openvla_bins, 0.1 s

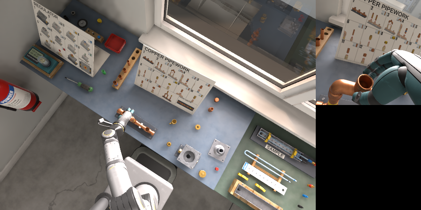R -174 46 992, -24 -12 96, 77 -62 12, 35, tips 13 16 104, 18 63 106, 3 63 105. Base. Camera 1176, 2 -19 -98

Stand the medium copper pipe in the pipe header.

128 128 126 128 128 128 116 128 128 128 128 128 128 128 129 128 128 128 128
